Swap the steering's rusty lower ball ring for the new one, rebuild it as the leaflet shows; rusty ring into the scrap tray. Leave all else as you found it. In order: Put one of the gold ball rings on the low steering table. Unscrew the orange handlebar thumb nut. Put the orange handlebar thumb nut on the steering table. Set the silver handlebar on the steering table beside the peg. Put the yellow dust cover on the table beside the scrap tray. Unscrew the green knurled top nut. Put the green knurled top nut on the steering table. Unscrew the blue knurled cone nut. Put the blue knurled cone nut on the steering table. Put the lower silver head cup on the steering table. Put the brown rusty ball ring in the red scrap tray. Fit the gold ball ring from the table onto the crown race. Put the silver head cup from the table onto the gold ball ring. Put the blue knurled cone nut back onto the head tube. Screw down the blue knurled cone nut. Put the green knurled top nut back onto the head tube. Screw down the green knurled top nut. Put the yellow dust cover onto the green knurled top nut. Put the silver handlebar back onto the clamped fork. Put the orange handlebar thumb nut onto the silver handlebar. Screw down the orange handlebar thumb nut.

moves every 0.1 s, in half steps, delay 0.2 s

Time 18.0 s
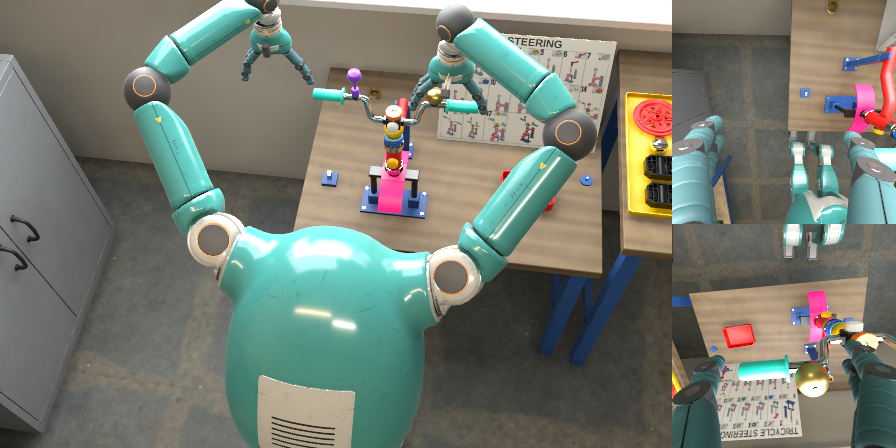C558 R538820519500600500402500520126t500425646i512574647m488574647e586778463 L446826552500600501598500480126t500575645i512426647m488426647e389782505

hold
R499496484 L488494489
R496490461t500501500i500499500m500499500 L471484472
R496488436500502500500t500509500i500491500m500491500 L454474451500502500500
R499490421500506500500t500512500i500488500m500488500 L444470434500504500500t500499500i500501500m500501500
R510504419500514500500t500511499i500489499m500489499 L449480423500512500500t500491500i500509500m500509500
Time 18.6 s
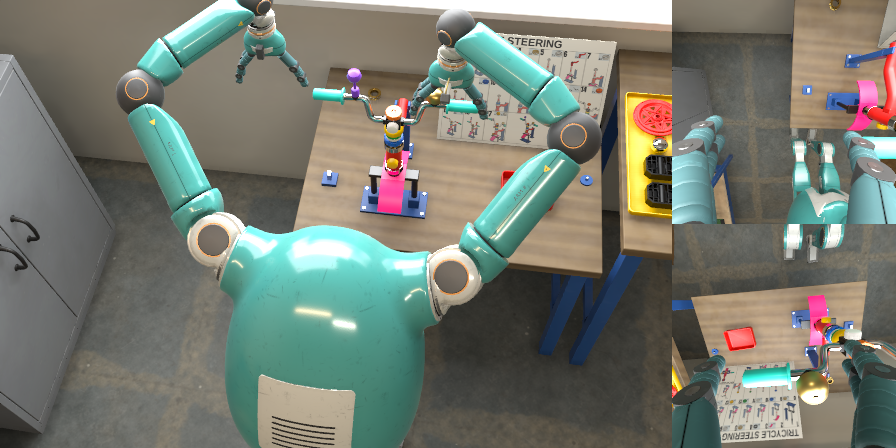C558 R538819513500600500402500520126t500426646i512573647m488573647e587778461 L442824548500600501598500480126t500575645i512426647m488426647e385782503

R522520420499522502500t500508499i500490499m500490499e547526450 L465494414500520500500t500488500i500512500m500512500
R531534421497528500500t500506500i500489500m500489500e551534445 L479508407497528500500t500489500i500511500m500511500
R536542420497532500500t500506500i500488500m500488500e547532436 L488516402497536500500t500492500i500511500m500511500
R537544419500534500500t500506500i500488500m500488500e548542431 L491520398499538502500t500494500i500511500m500511500
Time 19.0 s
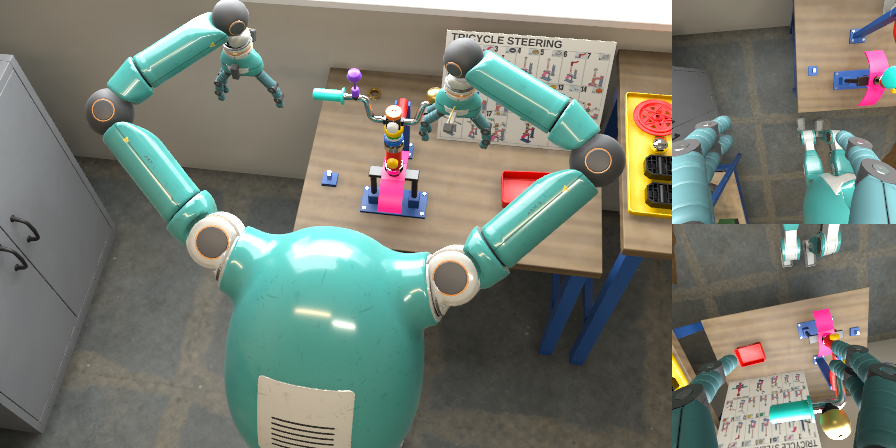C558 R541821495500600501406500533100t500440645i512557646m488557646e596780450 L432821530500600501595500468111t500565646i512436647m488436647e371784494

R538544417500534500500t500507500i500488500m500488500 L492520397499538502500t500494500i500511500m500511500e464524475
R535540429497530500500t500508500i500488500m500488500 L493520398497540500500t500494500i500511500m500511500e467526477
R525530447497522500500t500509500i500488500m500488500 L492522399497540500500t500493500i500511500m500511500
R515518469498514499500t500509500i500489500m500489500 L493520412498534499500t500492500i500511500m500511500
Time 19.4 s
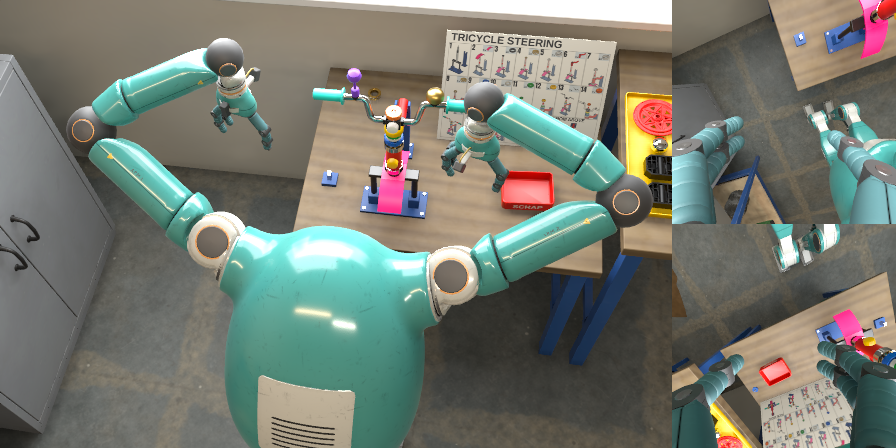C558 R550831477500600501417500556078t500448646i512543647m488543647e607789435 L430825507500600501582501442090t500557646i512449647m488449647e362788486

R506506487t500509500i500495500m500495500 L495516431498526499500t500492500i500511500m500511500
Rt500509500i500496500m500496500 L498510457497516500500t500491500i500505500m500505500
Rt500512500 L500502483t500491500i500504500m500504500
Rt500505499i500495499m500495499 Lt500491500
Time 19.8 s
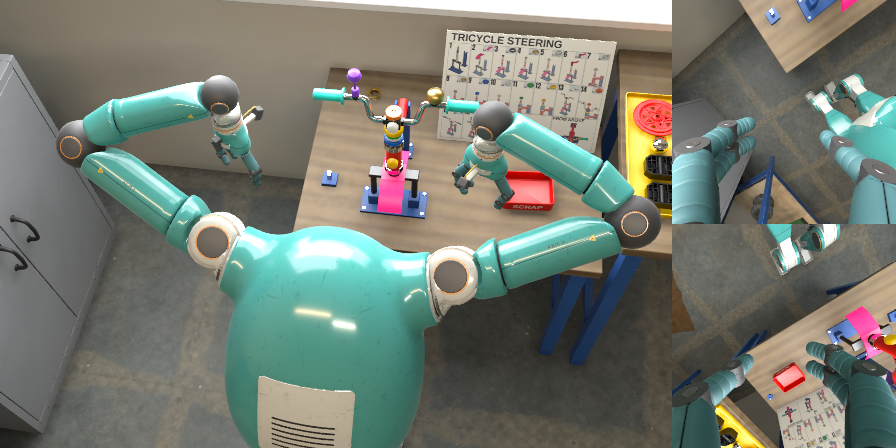C558 R552834472500600500422500563056t500459646i512532647m488532647e610793426 L428829490500600501566501425068t500547646i512462647m488462647e357791481

Rt500517496i500484497m500484497 Lt500501500
Rt500504500i500497500m500497500 Lt500490498i500510498m500510498
R500494500t500514497i500493498m500493498e502502504 L500494500t500496499i500503499m500503499e501508513
R500478500502500501500t500495502i500508502m500508502e505500511 L500478500t500485497i500509498m500509498e506508526
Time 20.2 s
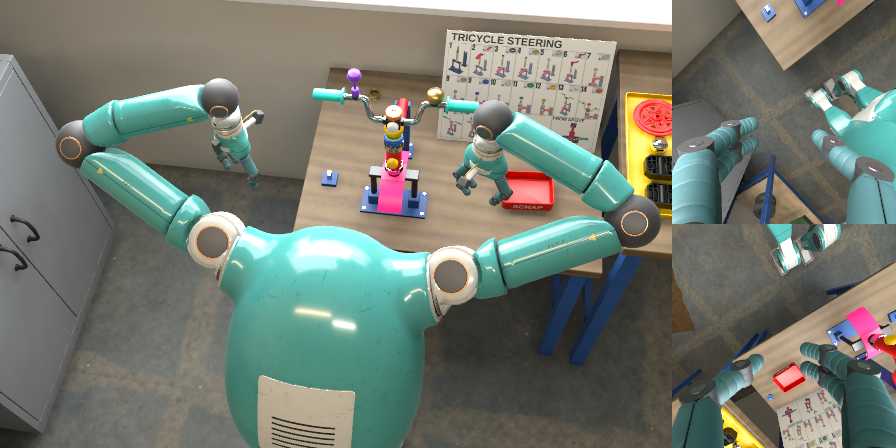C558 R552834472500600500422500562032t500473644i512522645m488522645e610793426 L428829489500600500565501424058t500541646i512465647m488465647e356791480

R500464500i500507501m500507501e506492516 L500466500500500500500t500501501i500496501m500496501e510502534
R500460500500500500500e503488519 L500462500t500503501e514502539
R500468500e503496524 L500468500e520514545
Re503514527 L500486503e526536550
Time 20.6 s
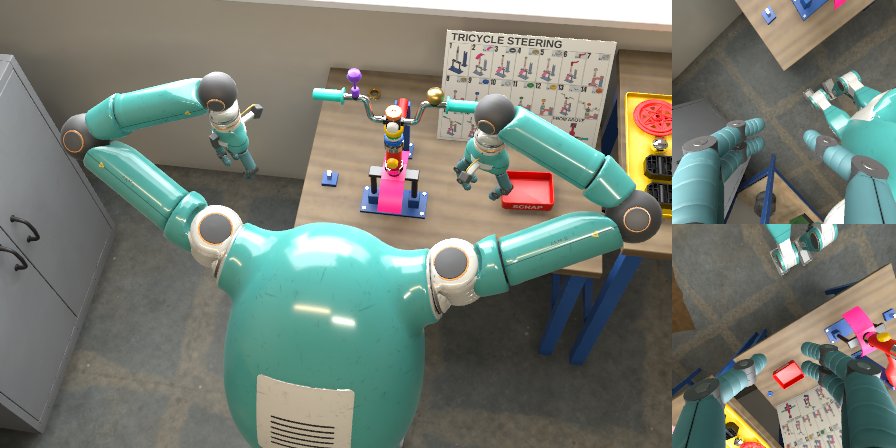C558 R552828472500600501422499562040t500471645i512528646m488528646e610793428 L428823488500600501565500424045t500532645i512470646m488470646e358792485

Le522540542
hold
R500498500
hold
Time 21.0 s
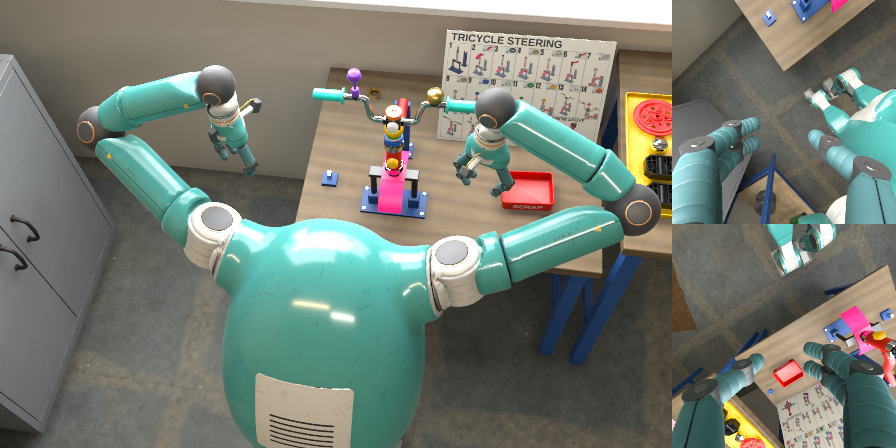C558 R552826472500600500422500562043t500469646i512529646m488529646e611794433 L428821489500600500565500424052t500535646i512466647m488466647e362797495

hold
B500501498
B499503495
B498506490
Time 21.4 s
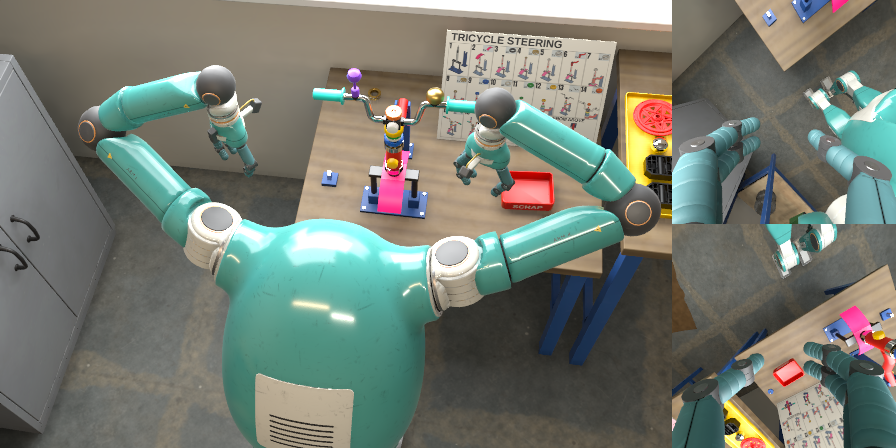C558 R552826472500600500422500562043t500469646i512529646m488529646e611794433 L428821489500600500565500424052t500535646i512466647m488466647e363798495

B497509485
B497512480
B496515476
B495517471
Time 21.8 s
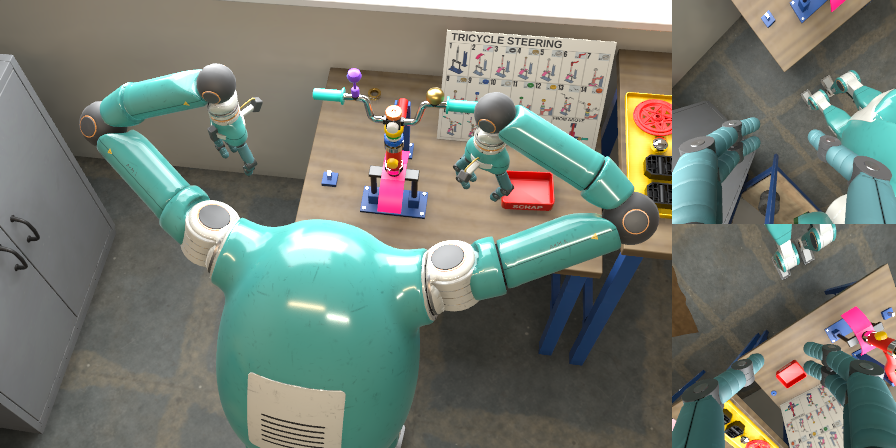C558 R552826468500600500424500565043t500469646i512529646m488529646e609794428 L428821490500600500562500422052t500535646i512466647m488466647e363798498

B494520467
B494523463
B494525459
B493527455
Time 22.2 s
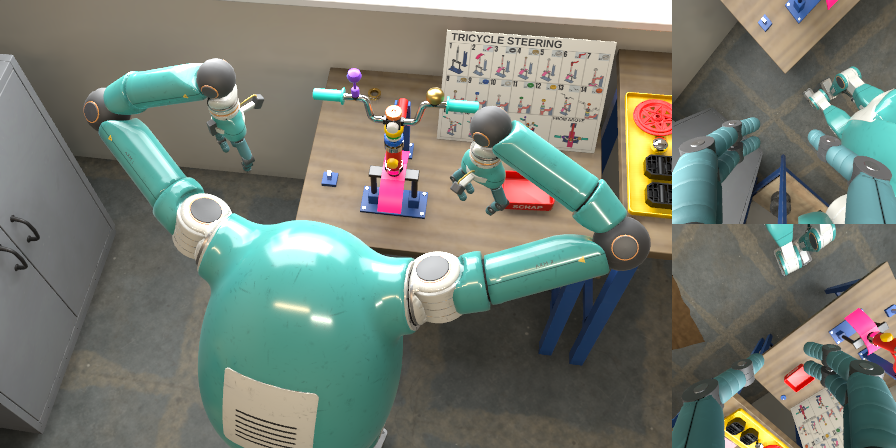C558 R549826460500600501431499572043t500469646i512529646m488529646e603794416 L428821493500600500555500416052t500535646i512466647m488466647e363798507

B493529452
B492531449
B492532446
B492534443
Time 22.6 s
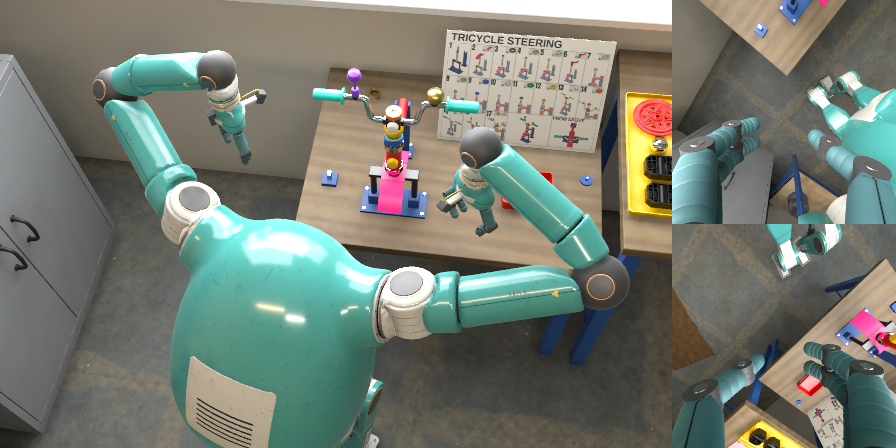C558 R543826449500600501442499581043t500469646i512529646m488529646e591794398 L428821499500600500542500409052t500535646i512466647m488466647e366798521

B491536440
B491537439
B491538438
B491539436
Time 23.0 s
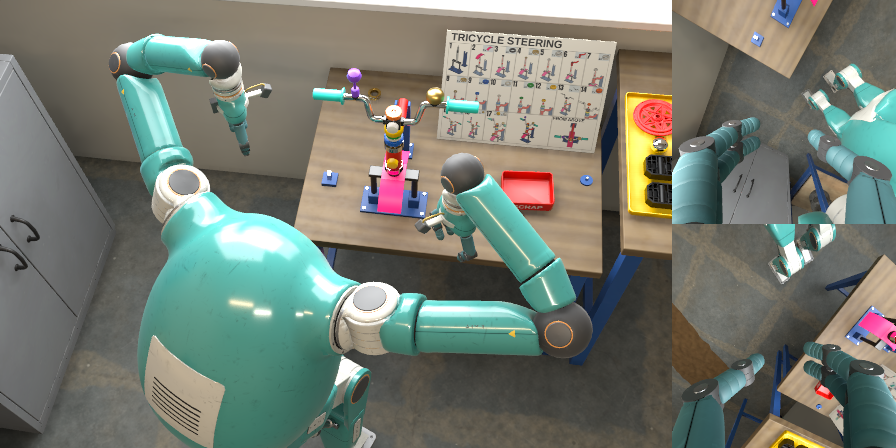C558 R533826436500600501457499590043t500469646i512529646m488529646e572794377 L429821505500600500525500403052t500535646i512466647m488466647e372798538

B490539435
B490539435
B491539435
B491539435
